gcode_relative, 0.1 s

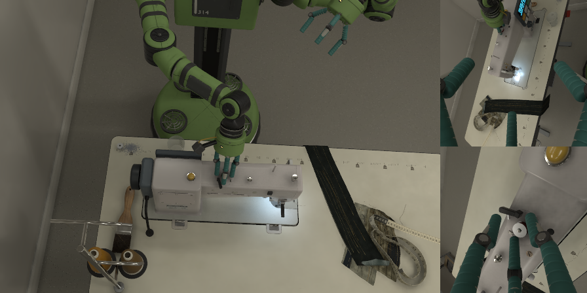R 666 45 239, 51 -4 -86, -50 -83 -25, 37. L 363 267 473, 56 -55 -62, -78 -59 -19, 102. Camera 1134 -35 1411, -43 5 -90, -3 100 7

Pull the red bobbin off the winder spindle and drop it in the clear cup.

T1 G91 G1 X0.2 Y-0.5 Z-0.8 A0.0 B0.0 C0.0 S0.0
